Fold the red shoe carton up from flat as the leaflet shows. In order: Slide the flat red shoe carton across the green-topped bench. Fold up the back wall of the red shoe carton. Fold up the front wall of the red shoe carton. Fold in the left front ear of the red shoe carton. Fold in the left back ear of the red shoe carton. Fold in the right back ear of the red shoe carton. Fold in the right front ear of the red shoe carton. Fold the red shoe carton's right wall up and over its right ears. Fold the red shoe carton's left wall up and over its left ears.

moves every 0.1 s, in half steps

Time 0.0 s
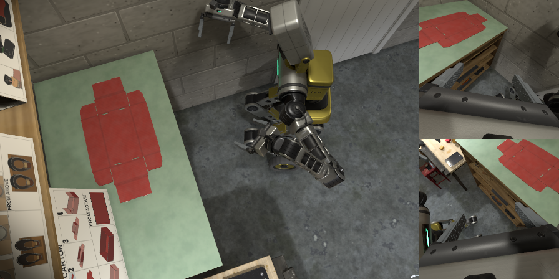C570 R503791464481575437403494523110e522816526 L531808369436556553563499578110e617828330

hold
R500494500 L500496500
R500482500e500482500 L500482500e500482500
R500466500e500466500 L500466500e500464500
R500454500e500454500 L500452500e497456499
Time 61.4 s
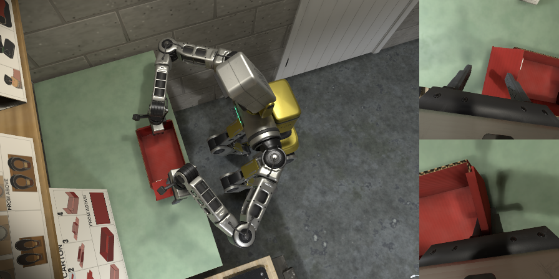C570 R432866393478597493470500595009e453813468 L457839317465593488469500595075e525811272

L477514564503500496500
L480524553503500496500
L484532542
L488534533501500497500
L492524520
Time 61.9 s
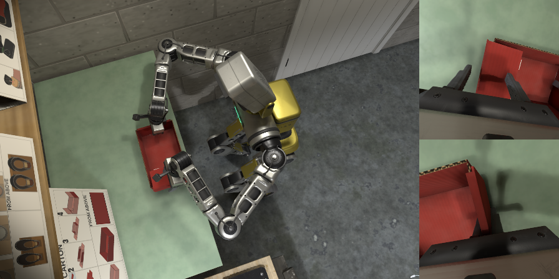C570 R432866393478597493470500595009e453813468 L453845329467594489469500595075e513814280

L495512507
hold
hold
L494518510501500497486
L491534518499500494473
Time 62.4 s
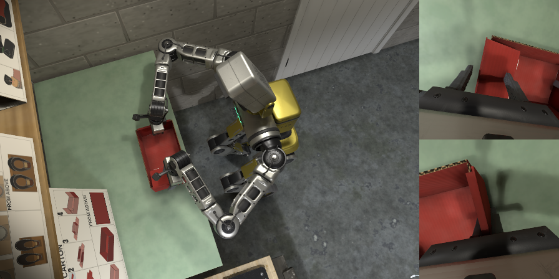C570 R432866393478597493470500595009e453813468 L452849332468594490469500595055e512815281

L495546512497500490500
L499552498497500486491
L502552490496500488500
L501548488496500493490
L502534487498500496487
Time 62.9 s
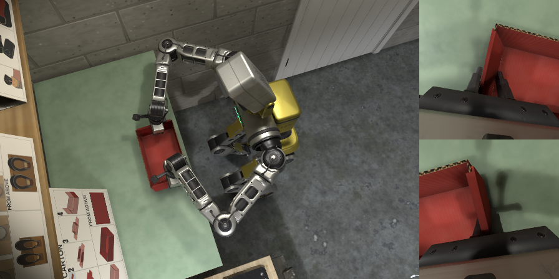C570 R432866393478597493470500595009e453813468 L453860330476596487469505595028e510819283

L502520490499500498482
L502512487
L501504493500500500492
R496516497 L501502493503500501492
L499498498505500502495
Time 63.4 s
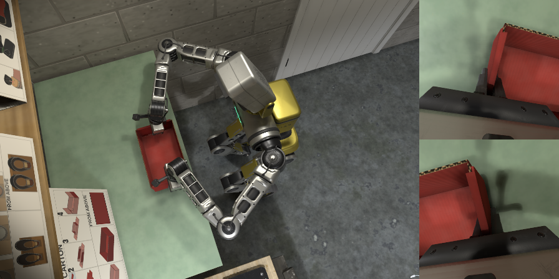C570 R432866393478597493470500595009e453813468 L453862329475597492470500595008e513820280

L498496496503498501495
L498494496
hold
L496494497
hold
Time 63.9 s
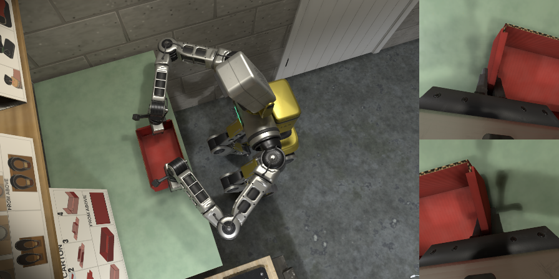C570 R432866393478597493470500595009e453813468 L453861329475597491469501595008e514820280

hold
L498506496503500501508
L498514496
L498520496
L498530496
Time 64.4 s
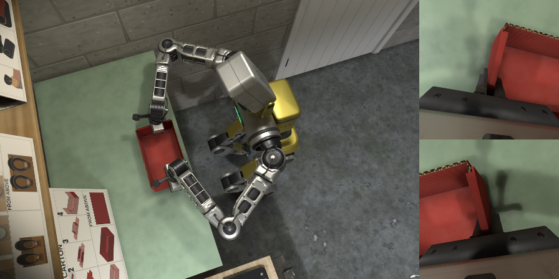C570 R432866393478597493470500595009e453813468 L453862329474596492470500595009e514821280

L498536496501500497508
L500538496
L500538496
L500542496
L499542494
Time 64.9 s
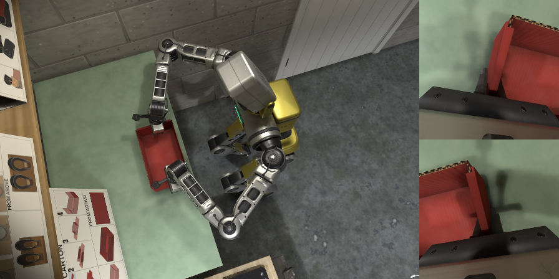C570 R432866393478597493470500595009e453813468 L454866329477597493469500595009e514823280

L499536494497500504500
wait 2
R500512500498498505523 L495522496498500505523
R503506501498498505530 L496506497498500505530
R504490503 L495486498
R503466501498500510508 L495464498496500509508
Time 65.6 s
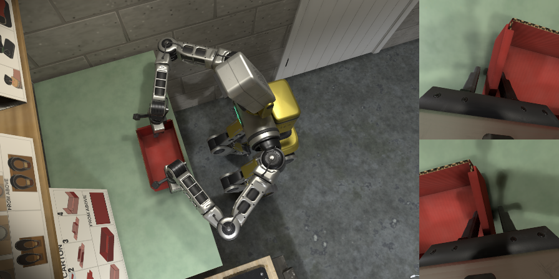C570 R432864393477597492469500595047e453812469 L453864329477597492469500595047e514823280

R499432498495500516500 L496432502496500513500
R500414500493500517508 L500414500496500518508
R499408503494498519500 L503408496495502521500
R497410508495496521509 L505410493493504522509
R498424522491492522500e518468535 L509424482494508523500
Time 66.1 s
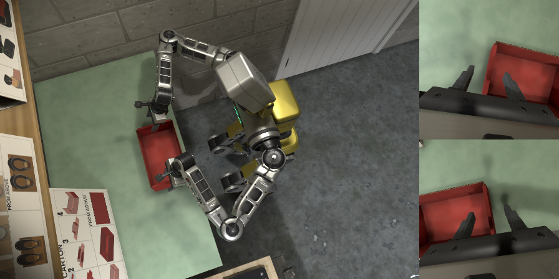C570 R432841394461591486467500594064e454803472 L454841327459591488472500596064e515814278

R497440533490486523508e530478557 L515438472495512525508
R495452539488484524500 L520452465493516526500
R494460541488484524508 L521460462493518526508e576490460
R495464543490484523500 L519466463495518525500e584494463
R495468539491484522500 L518468466496516522500e578496473
